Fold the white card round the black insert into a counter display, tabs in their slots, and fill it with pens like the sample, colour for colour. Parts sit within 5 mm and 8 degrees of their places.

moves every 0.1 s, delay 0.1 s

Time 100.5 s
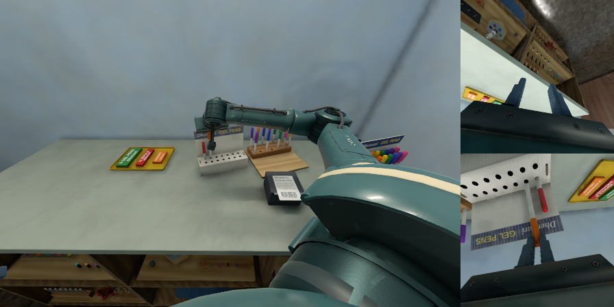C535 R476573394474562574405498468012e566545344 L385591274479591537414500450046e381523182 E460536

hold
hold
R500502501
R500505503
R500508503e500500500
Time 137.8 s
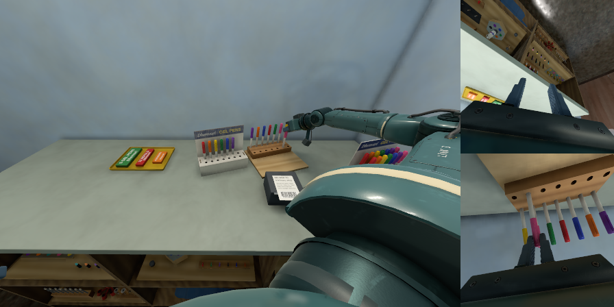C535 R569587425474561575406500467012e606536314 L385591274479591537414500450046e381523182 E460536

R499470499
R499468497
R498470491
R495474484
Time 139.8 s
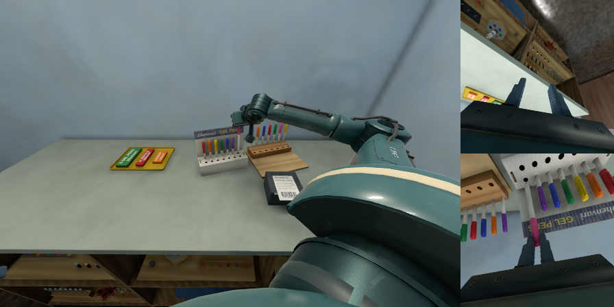C535 R509572405474561575405498469012e590546331 L385591274479591537414500450046e381523182 E460536

hold
hold
R500503502
R500506503
R500509502
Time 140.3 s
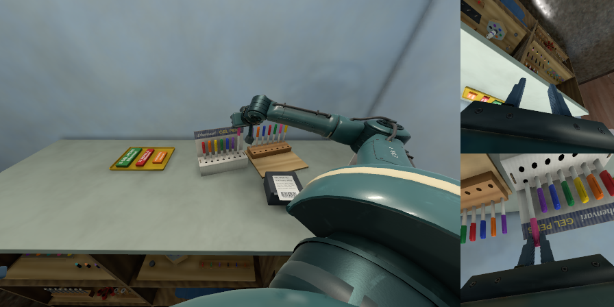C535 R509573406474561575405498469012e590547331 L385591274479591537414500450046e381523182 E460536

R500511500
R500514500
R500516500
R500519500
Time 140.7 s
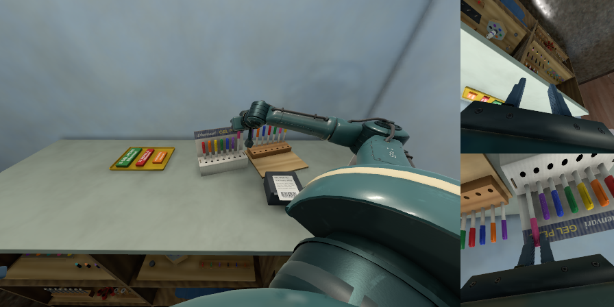C535 R508578406474561575405498469012e590548331 L385591274479591537414500449046e381523182 E460536

R500521500
R500520500
R500517500500500499505
R500510500
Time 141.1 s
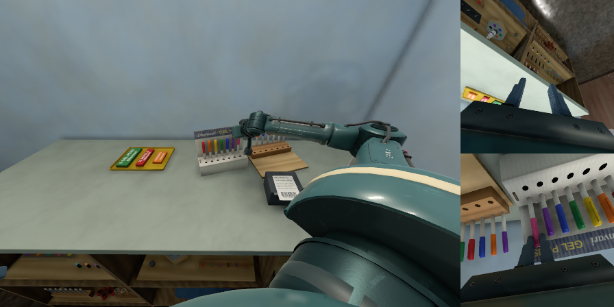C535 R508586406474561575405498469012e590549331 L385591274479591537414500449046e381523182 E460536

hold
hold
hold
hold
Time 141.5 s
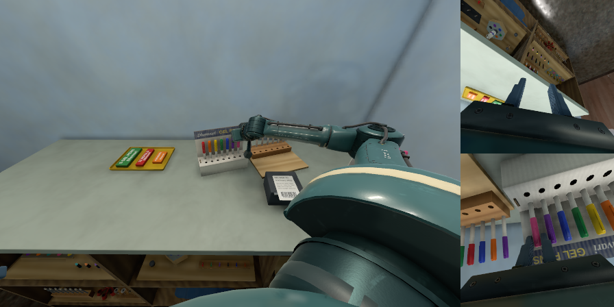C535 R508589406475561575405499469017e590550331 L385591274479591537414500449046e381523182 E460536

R503493493
R507487486
R516482485
R525481489500500500503
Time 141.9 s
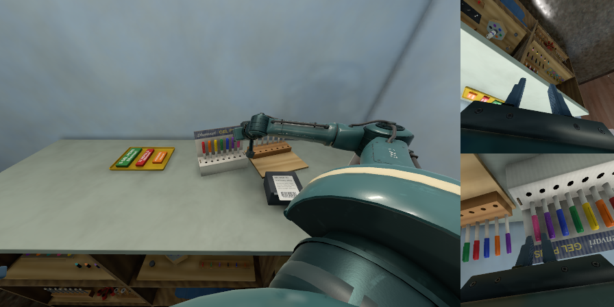C535 R511585402475561575405499469017e592548329 L385591274479591537414500450046e381523182 E460536

R535485501
R542490513500500500504
R546492519
R546493520500499500500e515487481
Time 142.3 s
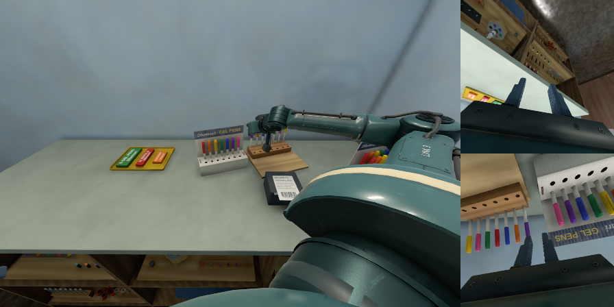C535 R526579404475561575405499469021e601539321 L385591274479591537414500450046e381523182 E460536

R545493519
R544493520
R539497523
R531502526501500499503
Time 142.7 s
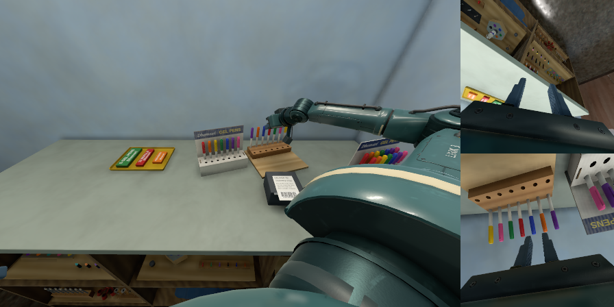C535 R546576414474561575405499468021e606534313 L385591274479591537414500450046e381523182 E460536

R517508524
R505511519
R500507511500500500500
hold
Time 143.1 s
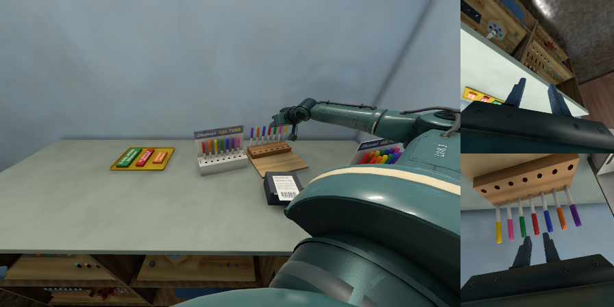C535 R552580423474561575405500468024e604536316 L385591274479591537414500449046e381523182 E460536

R500500500
hold
R499501501
R498504505
R497508510
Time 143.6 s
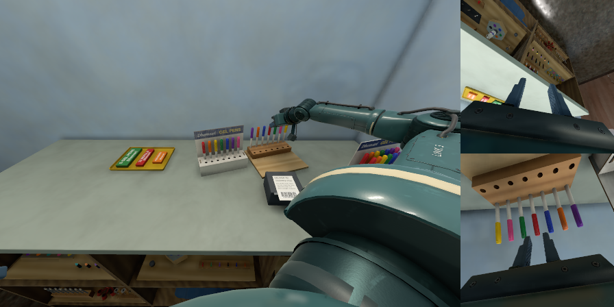C535 R552580424474561575405500468024e604537317 L385591274479591537414500449046e381523182 E460536

R495511513
R495511514
R495511514
R496509512
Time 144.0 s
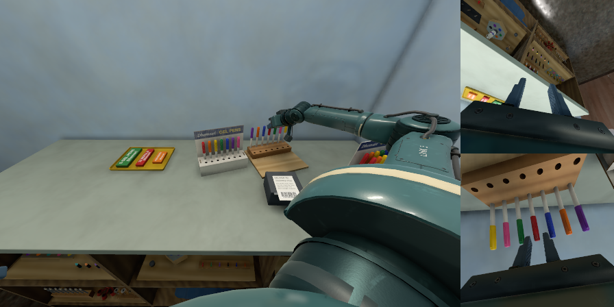C535 R550584429474561575405500468024e600540322 L385591274479591537414500450046e381523182 E460536

R498505507
hold
R500500500
R500500500501500500486
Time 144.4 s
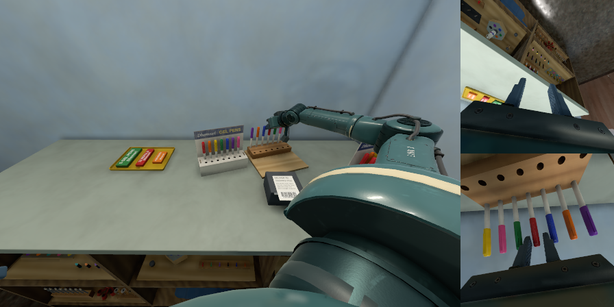C535 R549587432474561575405500468024e598543324 L385591274479591537414500450046e381523182 E460536

hold
R500500499500500500500
hold
R500500500
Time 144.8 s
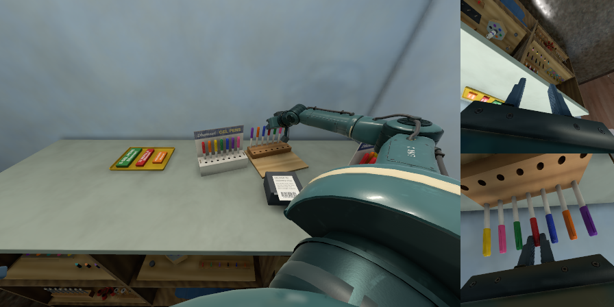C535 R549587432474560576405500468012e598543324 L385591274479591537414500450046e381523182 E460536

R500500500500500500497
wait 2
R500489500
R500477500
R500469499
R499467497
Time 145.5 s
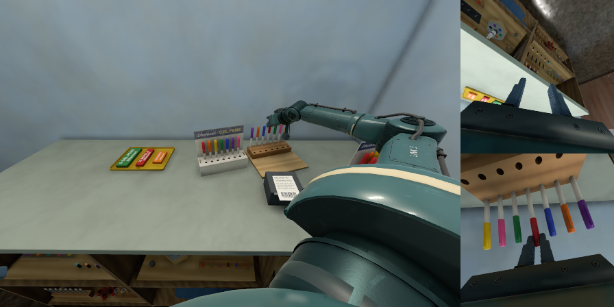C535 R549582432475560576405500468012e598542324 L385591274479591537414500449046e381523182 E460536

R498471490
R496475482
R490480472
R482486465499500501500
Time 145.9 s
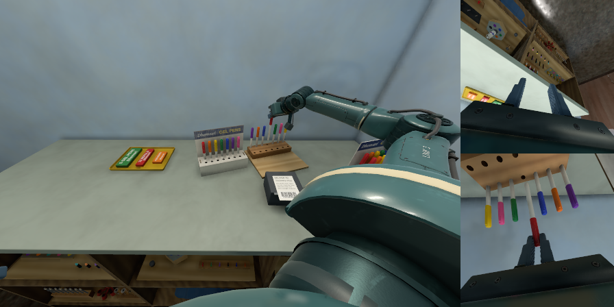C535 R548569427475560576405501468012e601539321 L385591274479591537414500449046e381523182 E460536

R474491460
R469495459499501500500
R465497462
R462499466
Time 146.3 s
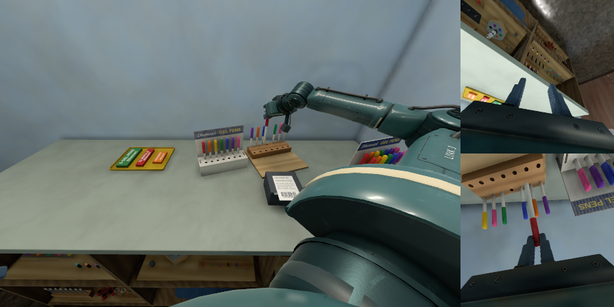C535 R538564411475561575405500468012e605535315 L385591274479591537414500449046e381523182 E460536

R460500471499500500500
R459500475
R458501481
R457503486
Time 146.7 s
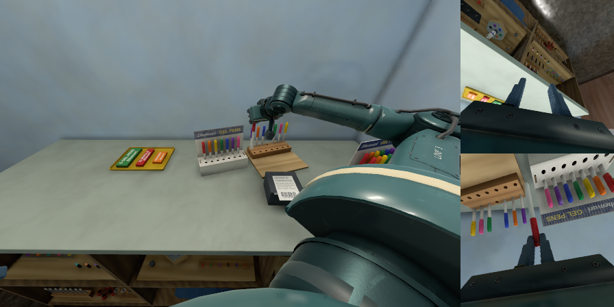C535 R521564397475561575405499469012e601538320 L385591274479591537414500449046e381523182 E460536

R456503489
R456503491e465517528
R457503492e464514525
R457503492e460515523
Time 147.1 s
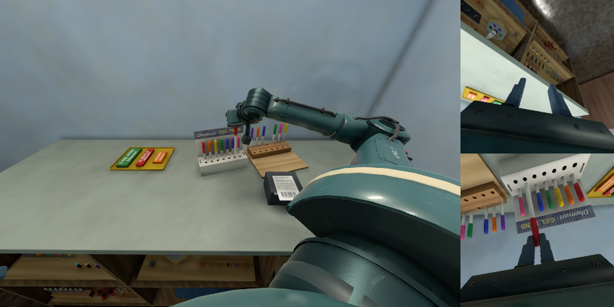C535 R502565391475562575405499469012e588547332 L385591274479591537414500449046e381523182 E460536

R458504492
R458504492
R460506492
R464508494
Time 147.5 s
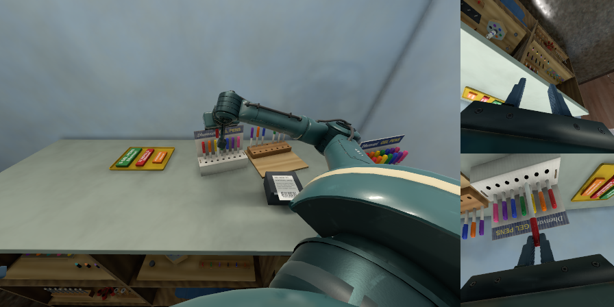C535 R484566388475562575405499469012e570553341 L385591274479591537414500449046e381523182 E460536

R476513497
R487515499
R495510500
R499504500
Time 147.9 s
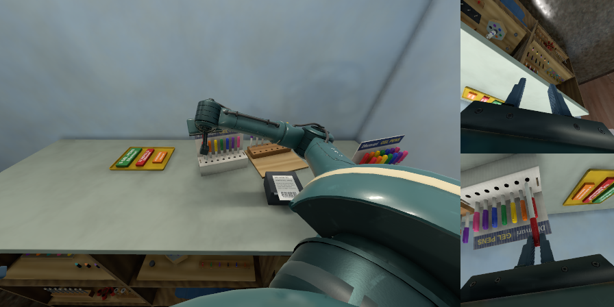C535 R473571386475562575405499469012e559557344 L385591274479591537414500449046e381523182 E460536

hold
hold
R499503502
R498505504
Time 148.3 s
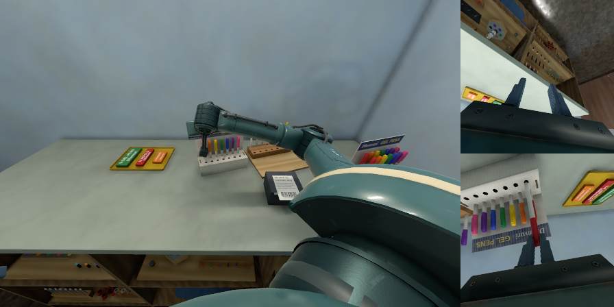C535 R472572386475562575405499469012e559558344 L385591274479591537414500450046e381523182 E460536

R499504503
R500503501
R500505500
R500509500
